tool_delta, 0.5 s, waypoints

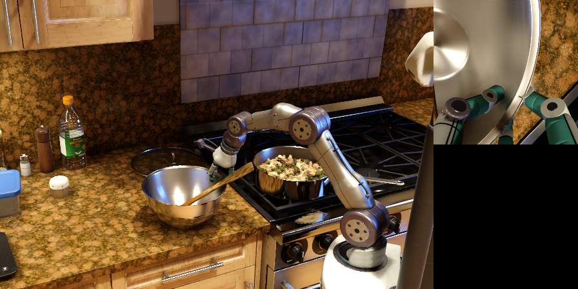R 7 761 1480, -32 91 25, 71 6 70, 9, tips 0 -9 124, 6 4 121, -16 9 121. Camera 869, 1 40 92, 100 -2 0

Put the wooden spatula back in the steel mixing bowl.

R501410507508498504491t500512494i497494498m502494499
